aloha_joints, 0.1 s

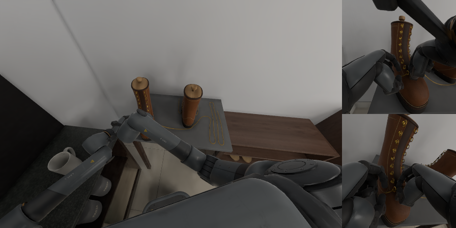R joints 21 1 -38 103 145 98 -101, 541 23 90, 31 3 -95, 71 -67 22, 0, tips 17 39 108, 24 50 109, 6 45 65, -13 42 58. L joints 12 52 -47 110 21 -6 72, 542 70 92, 12 -77 -62, -94 10 -31, 2, tips 17 -33 107, 25 -59 109, 6 -44 75, -13 -41 67. Torso joints 636. Base. Camera 125 -20 631, 62 -17 -76, -27 -96 0
[0.202, 0.914, -0.819, 1.914, 0.371, -0.106, 1.258, 0.02, 0.017, -0.033, 0.107, 0.025, -0.059, 0.109, 0.006, -0.044, 0.075, -0.013, -0.041, 0.067, 0.370, 0.020, -0.656, 1.796, 2.537, 1.715, -1.764, 0.00, 0.017, 0.039, 0.108, 0.024, 0.050, 0.109, 0.006, 0.045, 0.065, -0.013, 0.042, 0.058, 0.636, 0.000, 0.000, 0.000]

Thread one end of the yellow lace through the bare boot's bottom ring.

[0.333, 0.992, -0.943, 1.902, 0.395, -0.077, 1.223, 0.03, 0.017, -0.032, 0.107, 0.025, -0.059, 0.109, 0.006, -0.044, 0.075, -0.013, -0.040, 0.066, 0.370, 0.020, -0.656, 1.796, 2.537, 1.715, -1.765, 0.00, 0.018, 0.043, 0.106, 0.024, 0.045, 0.106, 0.006, 0.045, 0.065, -0.013, 0.042, 0.058, 0.636, 0.000, 0.000, 0.000]
